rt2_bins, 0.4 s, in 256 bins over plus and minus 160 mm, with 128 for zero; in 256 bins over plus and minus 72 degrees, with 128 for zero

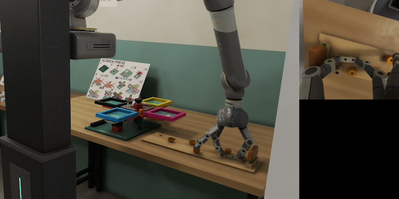R 445 -413 837, 1 -4 -100, -24 97 -4, 47, tips 0 -42 176, 30 122 159, 0 28 178, -30 124 158. Base. Camera -595 -775 1267, 79 57 -22, 59 -80 5

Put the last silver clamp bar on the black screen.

0 128 129 129 128 128 128 207 128 129 128 128 123 132 128 127 128 128 122 132 128 128 128
